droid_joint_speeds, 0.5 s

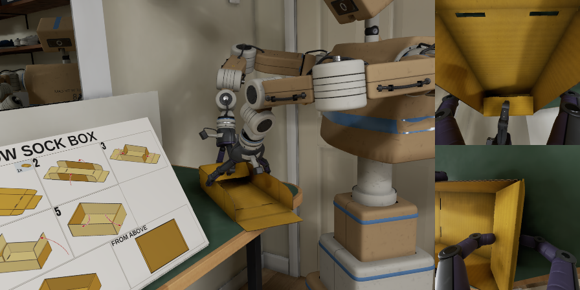R joints 105 22 -114 97 -49 7 -112, 441 -100 28, 12 33 -94, 18 -93 -30, 36, tips 0 -27 131, 0 26 130. L joints 91 23 -95 96 -50 3 -7, 425 14 50, 9 -57 -82, 99 16 0, 126, tips 0 89 136, 0 -85 139. Torso joints 473. Base. Camera 660 1043 379, -17 -96 -21, -98 18 -6

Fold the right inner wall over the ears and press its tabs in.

[0.02, -0.26, -0.05, -0.11, -0.18, -0.06, 0.14, 0.72, 0.000, 0.000, 0.000, 0.000, 0.000, 0.000, 0.00, 0.00, 0.00, 0.00, 0.00, 0.00, 0.00, 0.00, 0.000, 0.000, 0.000, 0.000, 0.000, 0.000, 0.000, 0.000, 0.000, 0.000]
